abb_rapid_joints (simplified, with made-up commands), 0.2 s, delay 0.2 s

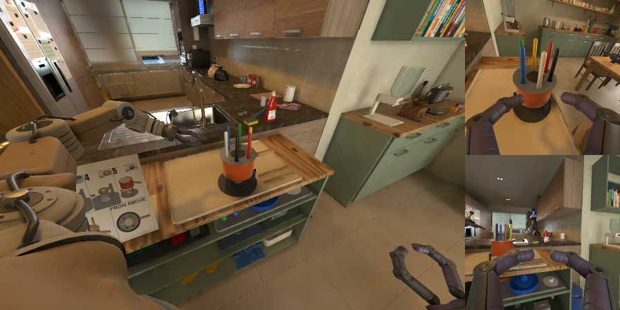R joints 3 29 -17 104 -17 19 121, 469 -148 227, 68 69 26, 72 -70 -2, 23, tips 0 -20 130, 0 19 130. L joints 70 82 -68 67 -47 54 149, 464 498 270, 61 -69 -39, -68 -71 18, 56, tips 0 37 136, 0 -36 136. Torso joints 535. Base. Head 37 35. Camera 88 55 602, 65 49 -58, 60 -80 0
T_ROB_R: MoveAbsJ [3.0,28.8,-16.8,103.9,-16.6,19.5,121.2], v10, fine, tool0;
T_ROB_R: g_MoveTo 22.9;
T_ROB_R: Set_thumb [0.0,-20.1,130.0];
T_ROB_R: Set_index [0.0,19.4,130.5];
T_ROB_L: MoveAbsJ [69.8,82.4,-67.7,67.0,-47.4,53.7,148.7], v10, fine, tool0;
T_ROB_L: g_MoveTo 55.6;
T_ROB_L: Set_thumb [0.0,36.7,135.6];
T_ROB_L: Set_index [0.0,-35.5,135.6];
Set_torso [535.1];
Set_base [0.0,0.0,0.0];
Set_head [37.0,35.1];

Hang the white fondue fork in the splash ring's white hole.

Stop;
